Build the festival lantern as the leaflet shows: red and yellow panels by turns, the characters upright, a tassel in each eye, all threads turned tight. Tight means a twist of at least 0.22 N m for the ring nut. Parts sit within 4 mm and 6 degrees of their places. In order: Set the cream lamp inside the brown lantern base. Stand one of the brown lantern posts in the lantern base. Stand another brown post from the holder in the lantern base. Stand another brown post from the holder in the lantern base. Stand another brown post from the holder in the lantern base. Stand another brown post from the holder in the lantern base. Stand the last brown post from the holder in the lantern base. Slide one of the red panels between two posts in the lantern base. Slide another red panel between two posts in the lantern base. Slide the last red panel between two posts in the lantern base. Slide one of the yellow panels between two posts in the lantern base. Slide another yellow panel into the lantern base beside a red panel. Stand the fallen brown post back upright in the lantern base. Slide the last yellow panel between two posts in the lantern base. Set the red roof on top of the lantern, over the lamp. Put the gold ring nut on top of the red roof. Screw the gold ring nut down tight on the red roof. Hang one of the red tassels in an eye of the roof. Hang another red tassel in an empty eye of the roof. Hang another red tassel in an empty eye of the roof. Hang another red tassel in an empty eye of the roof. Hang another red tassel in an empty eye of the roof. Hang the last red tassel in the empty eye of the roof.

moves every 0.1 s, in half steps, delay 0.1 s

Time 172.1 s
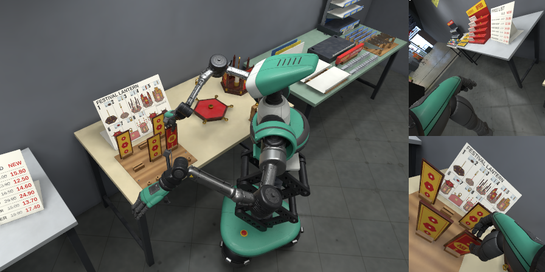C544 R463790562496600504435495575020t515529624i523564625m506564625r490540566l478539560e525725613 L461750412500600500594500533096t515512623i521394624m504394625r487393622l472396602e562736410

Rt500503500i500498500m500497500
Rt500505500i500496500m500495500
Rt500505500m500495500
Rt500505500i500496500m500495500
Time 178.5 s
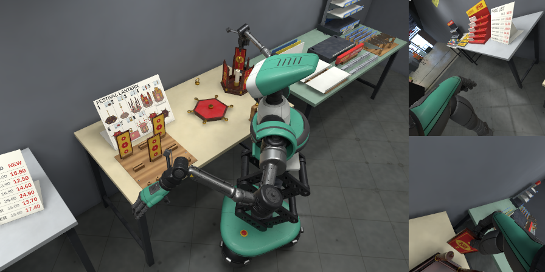C544 R575778755500600500528500596001t515538625i524556625m506554625r490543556l478542551e611748662 L461750412499600500594500533096t515512623i521394624m504394625r487393622l472396602e563736410

R506508467
R498506480
Rt499513495
hold
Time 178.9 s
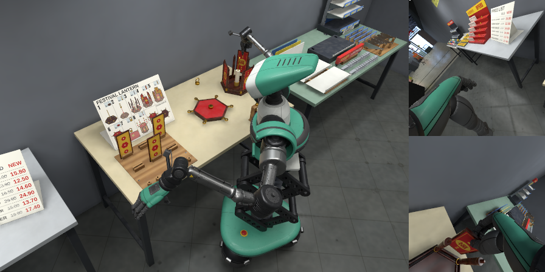C544 R576779750500600500529500596001t515538625i524556625m506554625r490543556l478542551e618753659 L461750412500600500594500533096t515512623i521394624m504394625r487393622l472396602e562736410

hold
hold
hold
R501504498491490508500
R503510500486480514500
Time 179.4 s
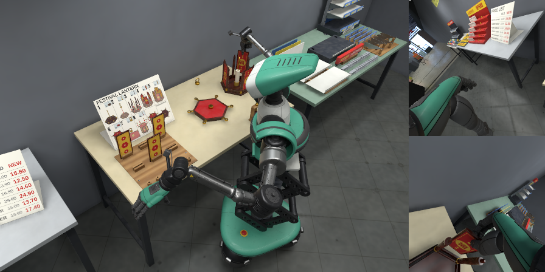C544 R576779750500600500529500596001t515538625i524556625m506554625r490543556l478542551e618753659 L461750412500600500594500533096t515512623i521394624m504394625r487393622l472396602e562736410

R504510495490484513500
R500506487
R497504485
R497506488
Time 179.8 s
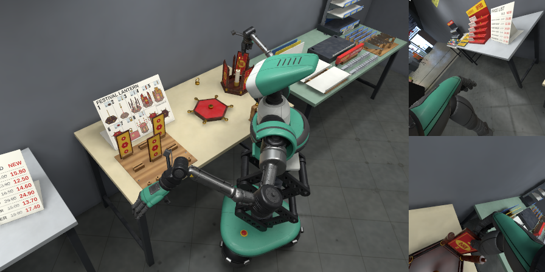C544 R576781748493599493519509598001t515538625i524556625m506554625r490543556l478542551e620754658 L461750413500600500594500533096t515512623i521394624m504394625r487393622l472396602e562736410

R498508493
R500508497
R500508500
R500508500
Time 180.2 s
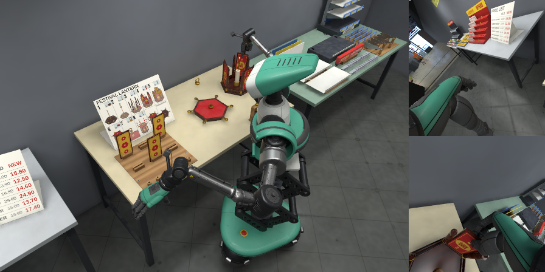C544 R576783746493600493520508598001t515538625i524556625m506554625r490543556l478542551e621755657 L461750412500600500594500533096t515512623i521394624m504394625r487393622l472396602e562736410

R500506500
hold
hold
hold
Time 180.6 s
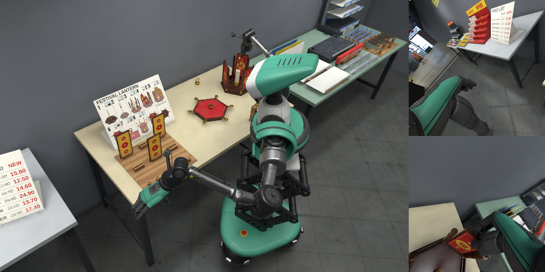C544 R576784746493600493520508598001t515538625i523555625m506554625r490543556l478542551e621755657 L461750412500600500594500533096t515512623i521394624m504394625r487393622l472396602e562736410

R502500501
R502496501
R503496500
R504496498498500499500
R504500498
